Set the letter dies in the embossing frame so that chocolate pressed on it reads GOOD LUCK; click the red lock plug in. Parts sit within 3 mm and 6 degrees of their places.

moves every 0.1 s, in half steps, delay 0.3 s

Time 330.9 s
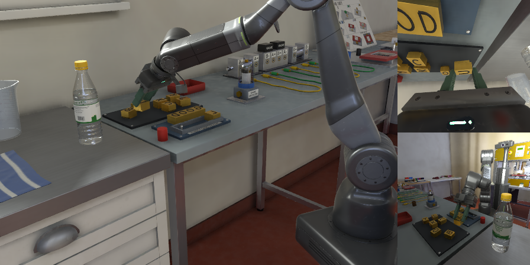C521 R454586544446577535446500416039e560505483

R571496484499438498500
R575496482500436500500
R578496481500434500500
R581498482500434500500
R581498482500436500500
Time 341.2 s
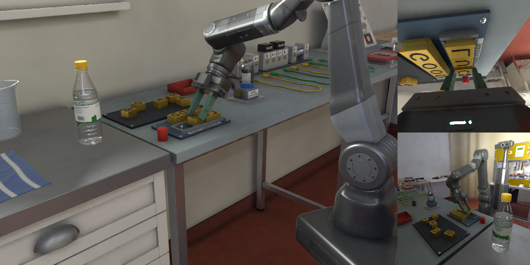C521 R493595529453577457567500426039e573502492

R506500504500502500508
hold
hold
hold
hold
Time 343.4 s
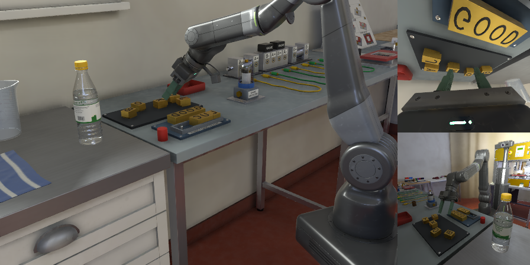C521 R471587566443577528456500410050e567503491

R484514532503530501500
R495508515503514501500
hold
hold
R502498499500500500500
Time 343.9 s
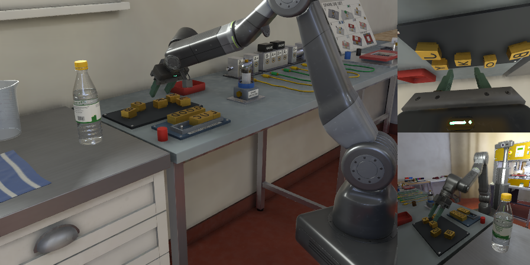C521 R464590579460576550422500437050e553510496

hold
hold
R504496499
R505498496498502501500
R503510497
R502524499
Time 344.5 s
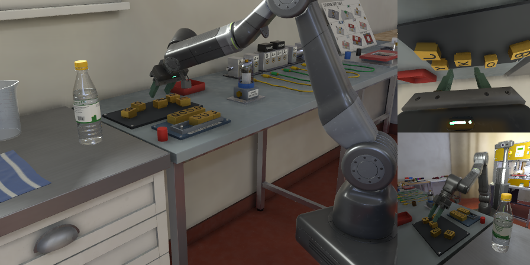C521 R463590579460576551422500438050e553510496

R502526499
R504520499501498502460
R504510499501500502460
R504502499500500500460
R502500499500500500460
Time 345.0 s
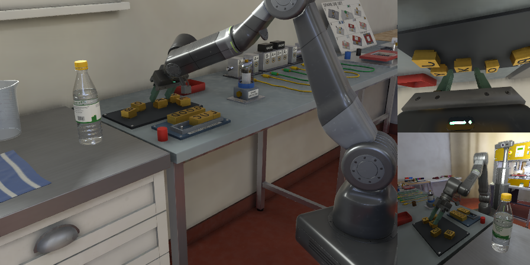C521 R464595579460577551421500438050e551511497

R502498499500500500500
R502486499
R504472499
R507456491500508500500
R512448481500516500500
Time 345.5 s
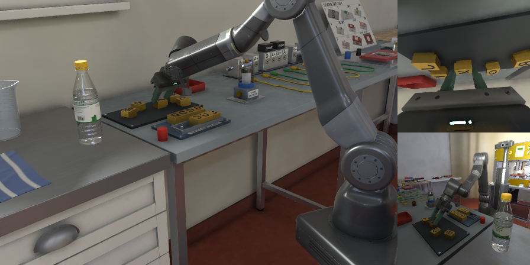C521 R464596579460576551421500438039e551511497

R520462462501532502500
R533484445500550500500
R540494429502564499500
R544496419502570499500
R547496414500572500500
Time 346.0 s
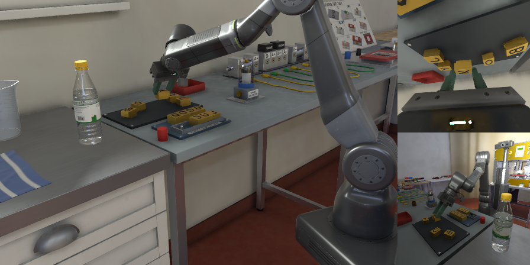C521 R467587573470577557411499454039e555508492

R548498411500574500500
R548500411500574500500
R545500410500572500500
R545498410500568500500
R541500412500564500500
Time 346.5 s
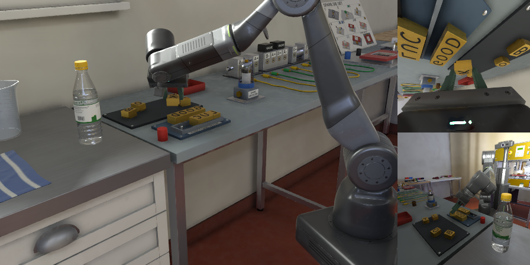C521 R479586550513576563402500520039e551508483

R534508427499554498500
R525516448499540498500
R515524471498522501500
R506528487498508501500
R503518497
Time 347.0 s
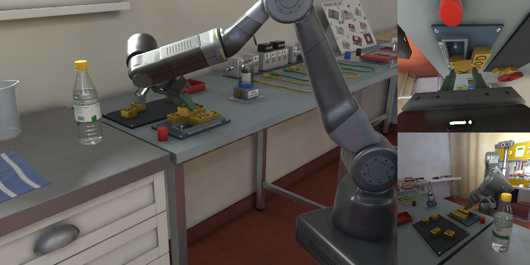C521 R489587528545576547429499570039e545511477

hold
hold
hold
R502498499
hold
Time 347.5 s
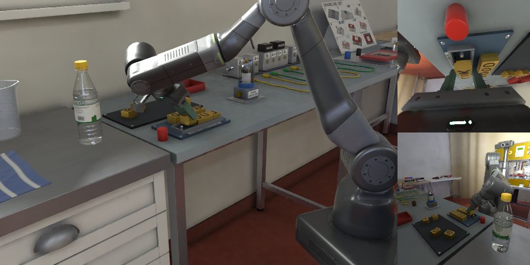C521 R490592526548576543433500575039e543512477

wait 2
R499498498
R499500496
R501506497
R502508499
R503508501
R503508501
R502508499
R504506500
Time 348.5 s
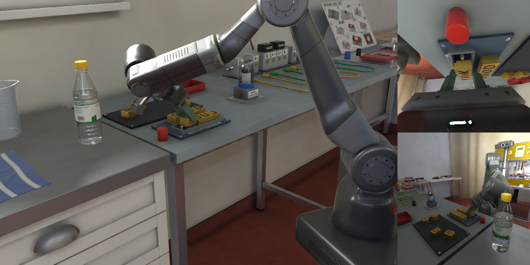C521 R489593525548576543433500575039e542513477

R508502503
R509500507500500500510
R506500504499500498508
hold
R502500499500500500500
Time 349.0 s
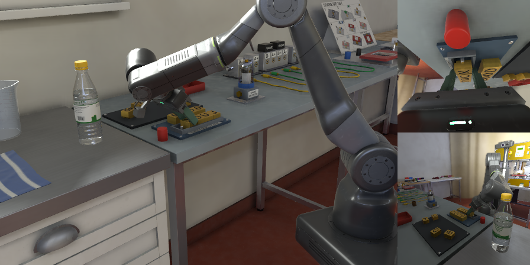C521 R490596526548576543433500575039e542513477

hold
hold
hold
hold
R502484499500498500500
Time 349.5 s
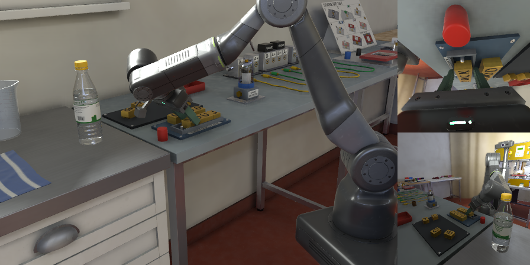C521 R490596526548576543433500575047e542513477

R500466500500492500500
R497446497500476500500
R493434494500460500509
R490448491500444500500
R485472489500432500500
R482488487500426500500
R482494486499426503500
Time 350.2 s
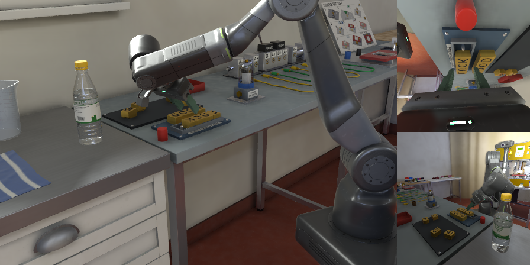C521 R489585526540576551421500562047e549509475

R482498481499426503500
R481500479500424500500
R481500479500424500500
R481498479498426501500
R483498477498426501500
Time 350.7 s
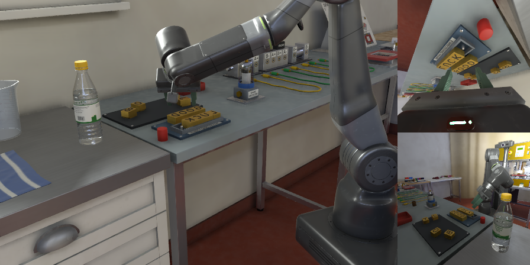C521 R484581522498576565400500497056e568501471

R484500474498426501500
R486498473500428500500
R488498475500430500500
R489500476498434501500
R491500478500440500500
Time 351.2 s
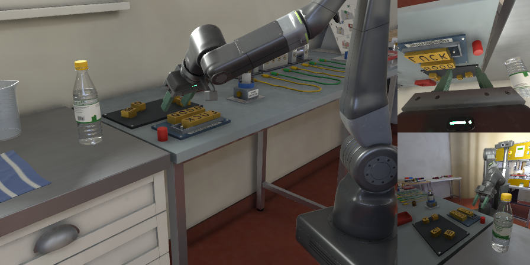C521 R479582515456577547427500432056e585497471

R493500481500452500500
R495500487500468500500
R500502494500484500500
hold
R502500499
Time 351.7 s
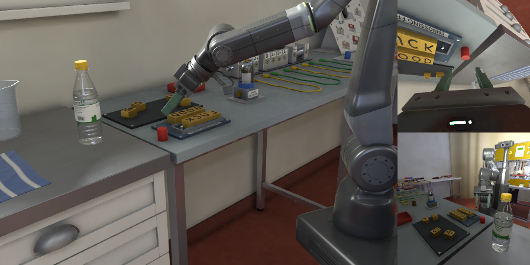C521 R476582509437576515476500403056e591497471

hold
hold
hold
hold
R503500501
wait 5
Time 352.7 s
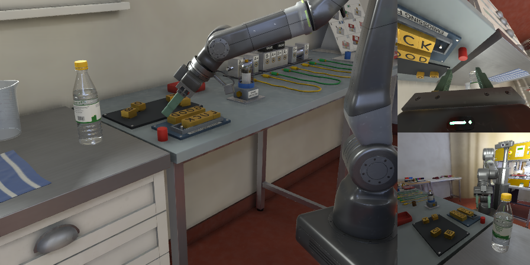C521 R475582508437577511483500401056e590497472

R499506503
R494514502
R488526502
R482538505
R481544505
R482542503
R486528503
R493516503
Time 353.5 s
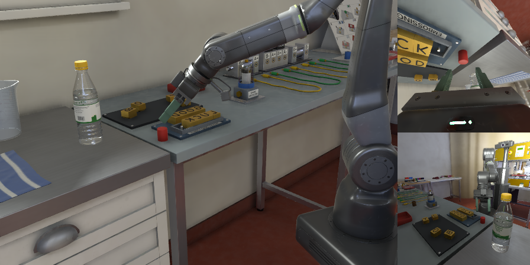C521 R473588509437577511483500401056e585497473

R498506501
hold
hold
R503500501500500500460
R503500501500500500460
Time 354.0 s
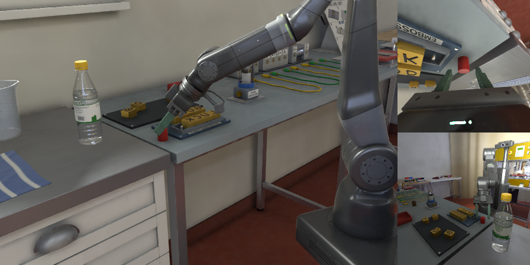C521 R469595509437577511483500401056e578499474

R502498499500500500460
R500498500500500500460
R501498502500500500473
hold
R502498499
hold
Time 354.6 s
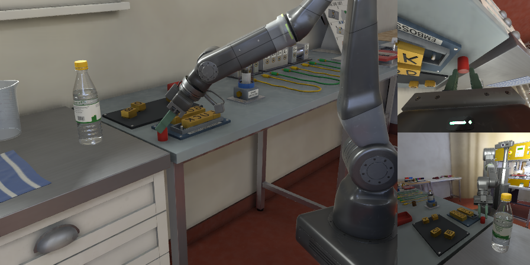C521 R469595509437577511483500401026e578499474

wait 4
R505490502
R509478507
R520466518500504500500
R533464530499508498500
R545476539500510500500
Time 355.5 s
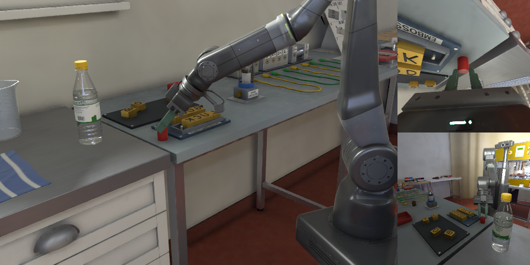C521 R469594509437577511483500401026e578499474

R548492542500512500500
R538500533500510500500
R523502521
R511502511502502499500
hold
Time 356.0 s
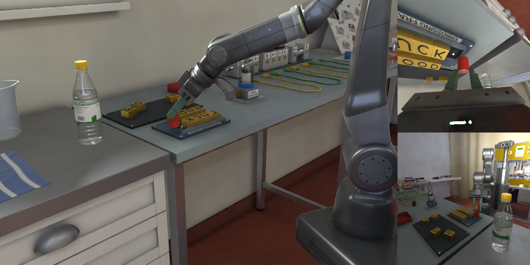C521 R478588517438577515476499403026e587497473

hold
hold
hold
hold
hold
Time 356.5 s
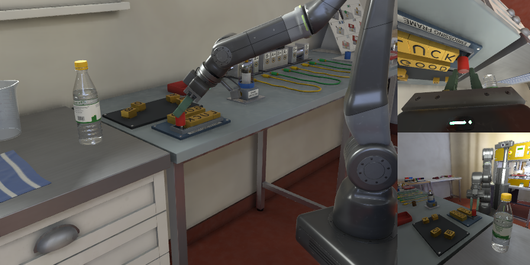C521 R481588520438577517474500404026e589497473

R503500501
R506502504498502501500
R508504503
R505506502
R503510501
R502512499
R502510499
R502512499
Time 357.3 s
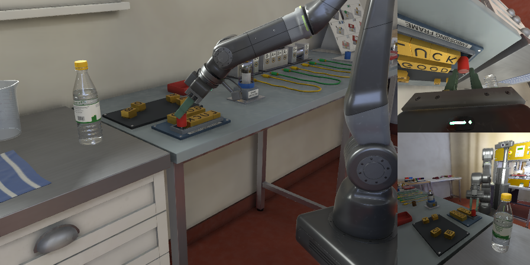C521 R482590521438577517473499404026e589497473

R500516500
R500518500
R500518500
R500522500
R498526501
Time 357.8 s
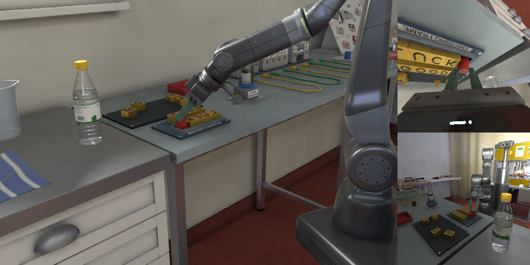C521 R482592521438576517473500404026e587497474

R498530501
R498530501
R500530500
R500522500
R500516500
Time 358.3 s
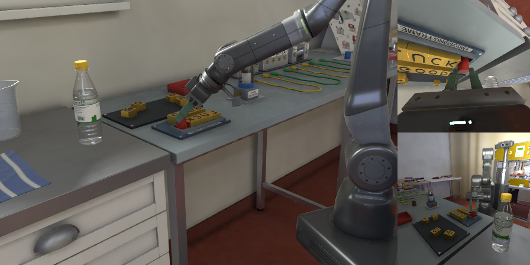C521 R482593521437575518473500404026e586497474

R502512499
R502506499
R502502499
R504498499
R504496499
hold
